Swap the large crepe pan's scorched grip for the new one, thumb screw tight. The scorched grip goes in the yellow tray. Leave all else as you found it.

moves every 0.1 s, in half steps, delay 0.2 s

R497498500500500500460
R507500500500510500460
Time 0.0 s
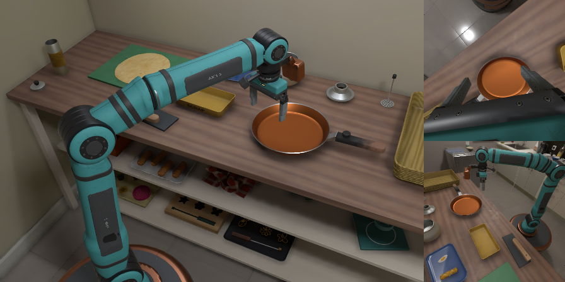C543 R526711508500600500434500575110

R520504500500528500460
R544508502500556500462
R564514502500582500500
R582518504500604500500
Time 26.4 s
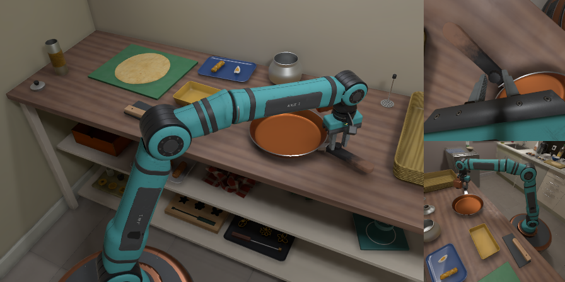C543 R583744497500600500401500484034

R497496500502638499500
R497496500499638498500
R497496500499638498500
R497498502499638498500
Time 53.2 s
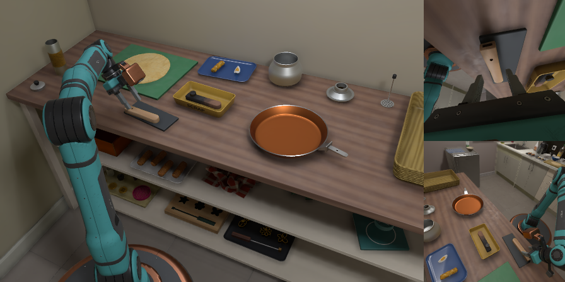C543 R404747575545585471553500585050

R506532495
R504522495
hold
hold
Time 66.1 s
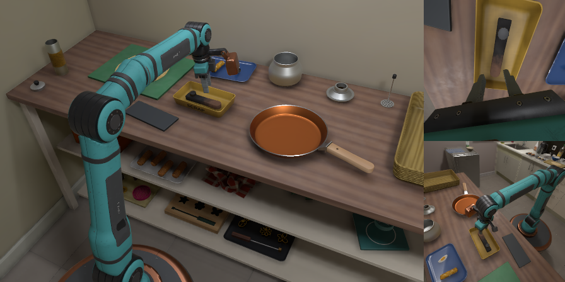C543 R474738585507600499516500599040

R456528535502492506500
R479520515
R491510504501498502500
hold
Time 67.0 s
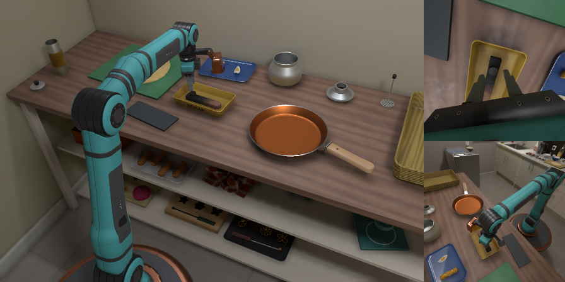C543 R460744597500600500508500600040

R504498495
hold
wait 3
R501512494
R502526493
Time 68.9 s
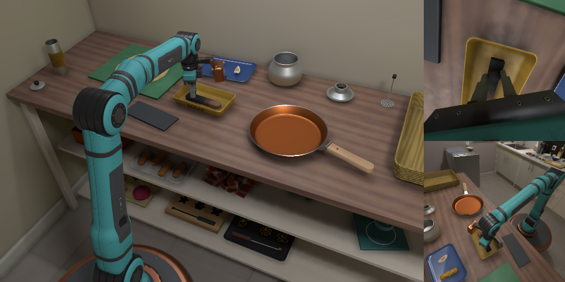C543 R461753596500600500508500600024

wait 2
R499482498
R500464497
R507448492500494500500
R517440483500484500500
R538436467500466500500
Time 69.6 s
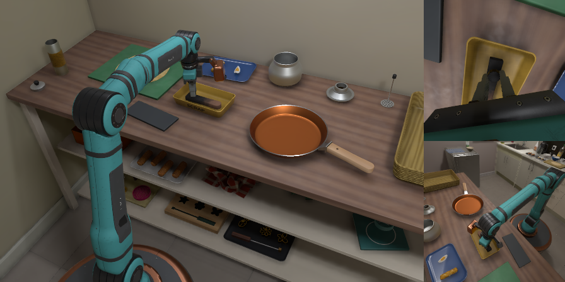C543 R461751596500600500508500600024

R558434450500446500500
R579436432500430500500
R594444418500418500500
R603460411500414500500
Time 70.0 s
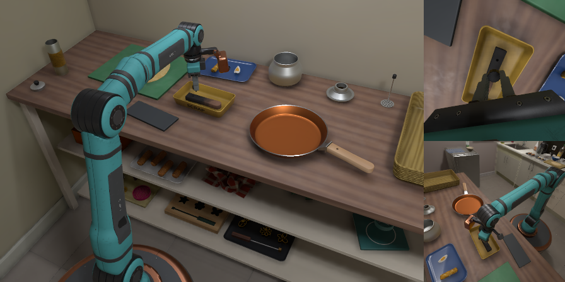C543 R466741592500600500491500600024

R609474409500412500500
R613484407500412500500
R611492405502414499500
R611496405500414497500
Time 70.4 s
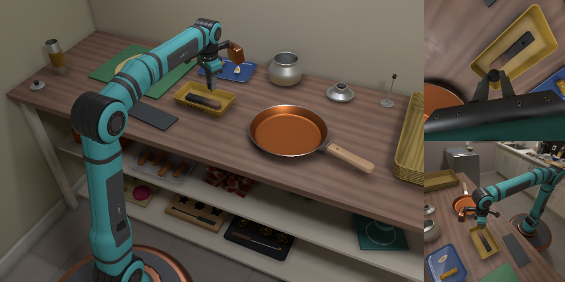C543 R483734578499600500446500584024

R611496405500414497500
R611498405499414498500
R611498405499414498500
R611498405499414498500
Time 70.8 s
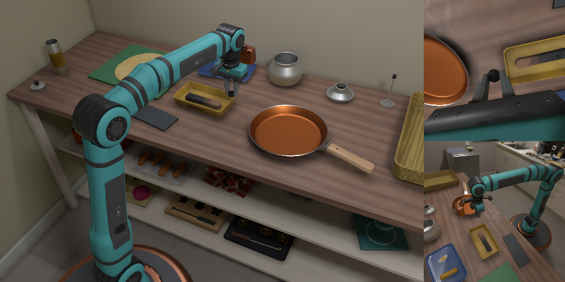C543 R502733563500600501412500547024

R613498407499414498500
R613498407499414498500
R613498407500414500500
R610498406500414500500
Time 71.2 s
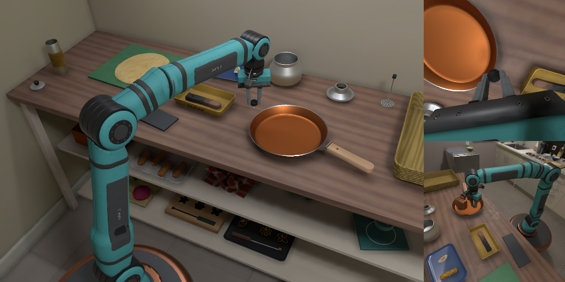C543 R521733547500600501400500499024

R610498406499414498500
R610498406499414498500
R610498406499414498500
R611498408499414498500
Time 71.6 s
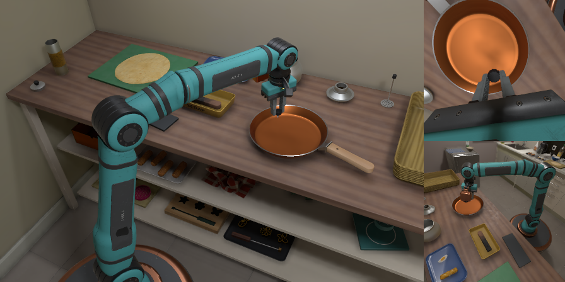C543 R540733532500600501413500450024

R611496408499414498500
R611496408499414498500
R609494409499414498500
R605494413499420498500
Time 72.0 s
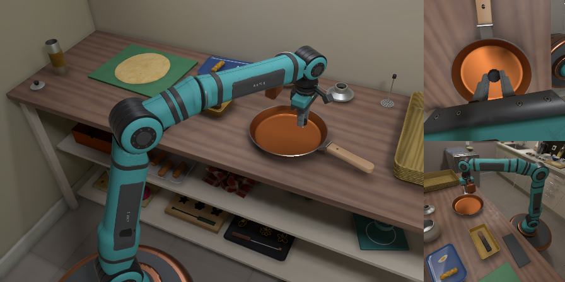C543 R559733516500600501448501415024

R593496421499428498500
R567508443499446498500
R541518465499466498500
R518518484499482498500
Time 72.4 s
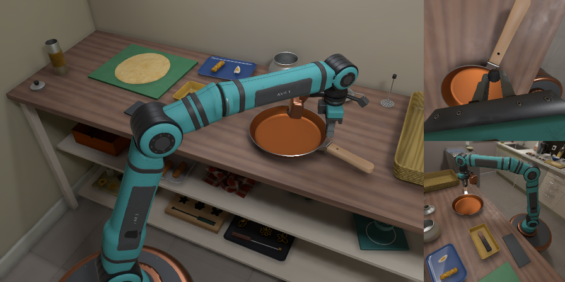C543 R578732501499600501493501400024

hold
R499502498499498498500
hold
hold
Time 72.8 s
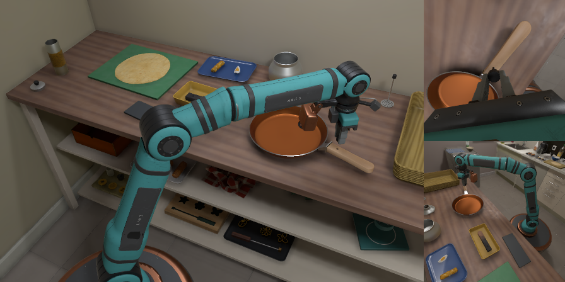C543 R583735497500600501508501400024

hold
hold
R497496502
R495496504
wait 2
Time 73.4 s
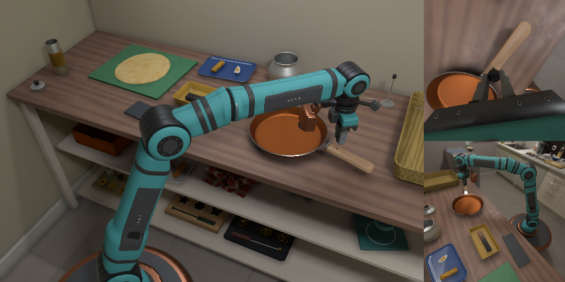C543 R583736497500600500508500400024

R496496501
hold
hold
hold
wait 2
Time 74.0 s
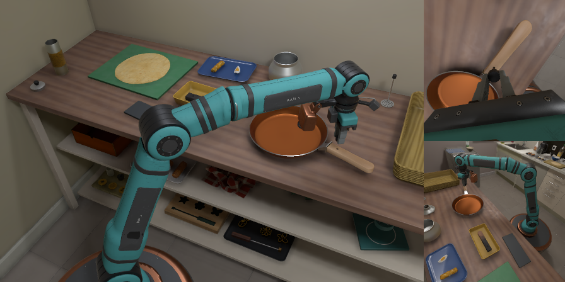C543 R583735497500600500508500400024

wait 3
R496506501500498500500
R492516503
R492522503498498501500
R494522502
R498520501
R498518501
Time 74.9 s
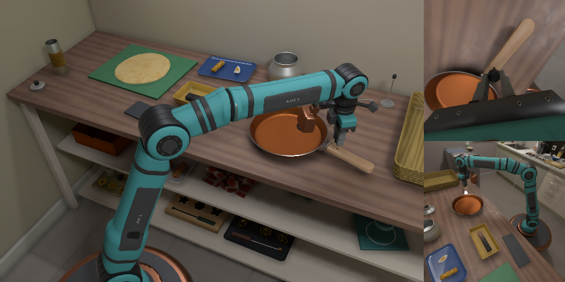C543 R582738498500600500509500400024

R497514500
R497510500
R497508500
R497506500
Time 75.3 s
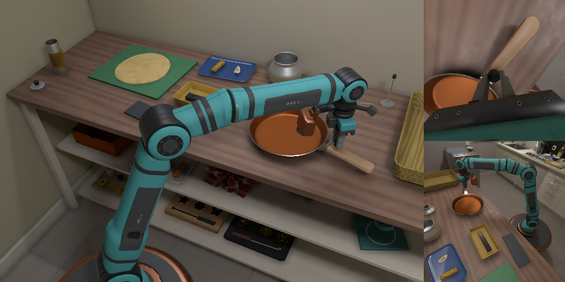C543 R582742498499600500510500400024

R497504500
R497502500
hold
hold
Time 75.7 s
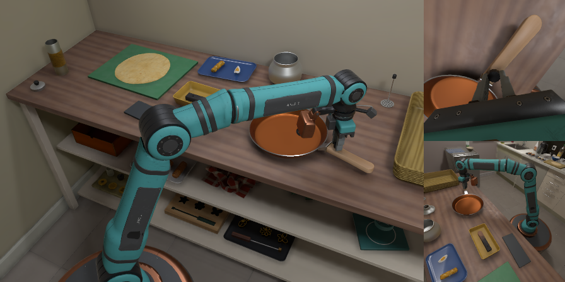C543 R582743498499600500510500400024

R498498501500546500500
R497498502500592500500
R498498504499628498500
R500498503499638498500
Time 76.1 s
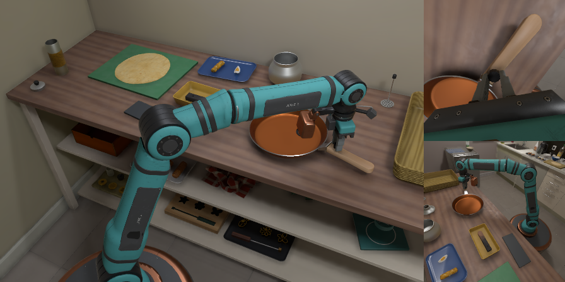C543 R582744498499600500504500400024

R500498503499640498500
R500498503499642498500
R500498500499642498500
R500498500500642500500
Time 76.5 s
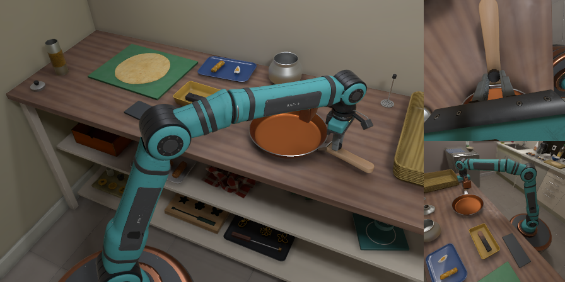C543 R582744498500600500434500425024

R500498500500642500500
R500498500500642500500
R500498500500644500500
R499498498500644500500
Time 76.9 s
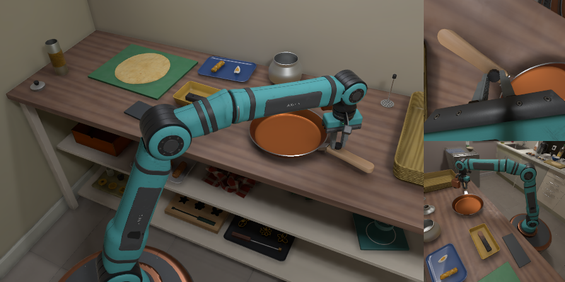C543 R583744498500600500400500499024

R499498498500642500500
R499498498500642500500
R499498498498642501500
R499498498500642500500
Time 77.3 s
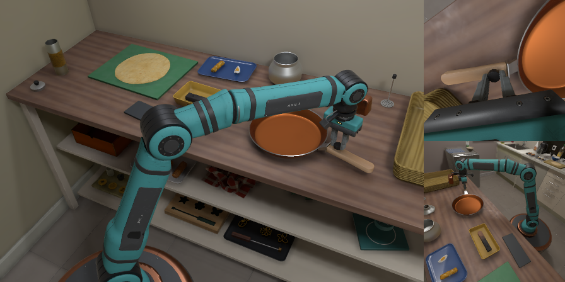C543 R583744498500600500432500574024

R496498498500642500500
R496498498500642500500
R496498498500644500500
R496498498500644500500
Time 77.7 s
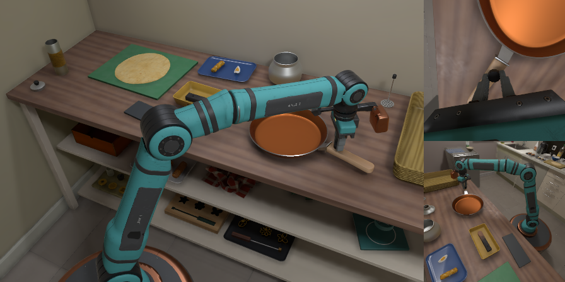C543 R584744498500600500509500600024

R496498498500644500500
R494498499500642500500
R494498499500642500500
R496498501500642500500
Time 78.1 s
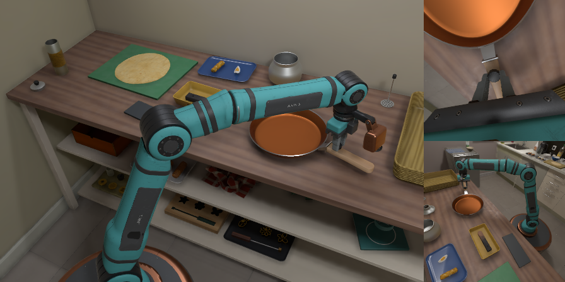C543 R583744497500600500580500560024

R496498501500642500500
R496498501500642500500
R496498501500642500500
R496498501500636500500
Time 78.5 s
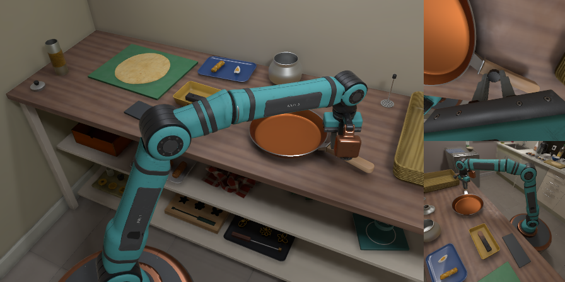C543 R583744497500600500598500481024

R496498501500596500500
R496498501500552500510
hold
hold
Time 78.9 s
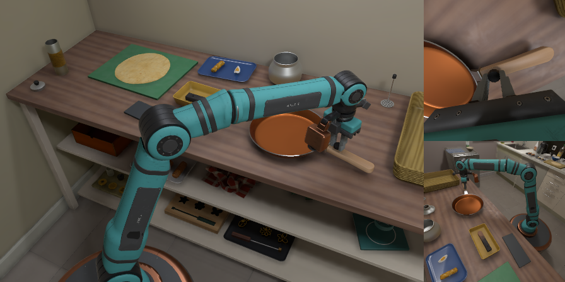C543 R583744497500600500558500418024

hold
R497498500500492500500
R497498500500456500500
R499498498500414500500
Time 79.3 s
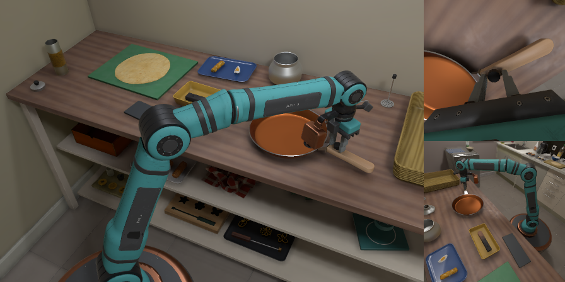C543 R582744497500600500551500414034

R500496500500382500500
R500496500500368500500
R500496500500364500500
R500496500500362500500
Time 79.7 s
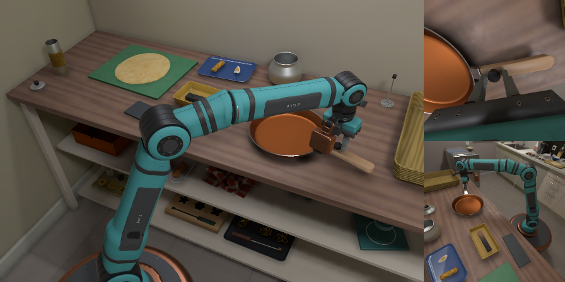C543 R583744497500600500580500440034

R500496500502362499500
R498496501502364499500
R498496501502364499500
R498496501499364498500
